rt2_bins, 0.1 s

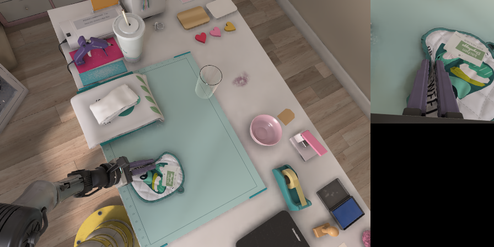R 377 -115 23, 50 -63 -59, -78 -62 0, 10. Camera 248 -164 828, 35 -2 -93, 27 -95 13

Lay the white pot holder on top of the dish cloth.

0 128 128 127 128 128 128 243
